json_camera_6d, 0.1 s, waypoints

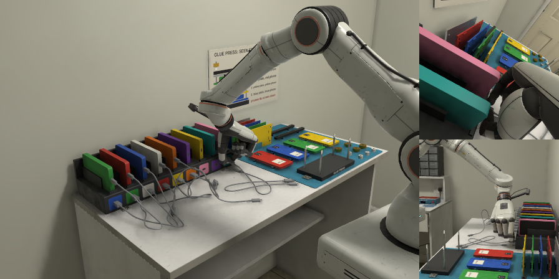R 76 82 1397, -8 90 44, 74 -24 62, 1, tips 23 50 155, 26 81 157, 9 64 90, -15 61 80, -31 59 72. Base. Camera 572, -2 -94 -34
{"arm": {"position": [0.076, 0.082, 1.397], "rotation": [-0.664, -0.374, 0.647, 0.743, -0.239, 0.625], "gripper": 0.001, "thumb": [0.023, 0.050, 0.155], "index": [0.026, 0.081, 0.157], "middle": [0.009, 0.064, 0.090], "ring": [-0.015, 0.061, 0.080], "little": [-0.031, 0.059, 0.072]}, "base": [0.000, 0.000, 0.000]}

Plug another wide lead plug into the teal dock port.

{"arm": {"position": [0.076, 0.082, 1.397], "rotation": [-0.669, -0.368, 0.646, 0.740, -0.242, 0.628], "gripper": 0.000, "thumb": [0.029, 0.078, 0.139], "index": [0.032, 0.055, 0.139], "middle": [0.009, 0.064, 0.090], "ring": [-0.015, 0.061, 0.080], "little": [-0.030, 0.059, 0.072]}, "base": [0.000, 0.000, 0.000]}
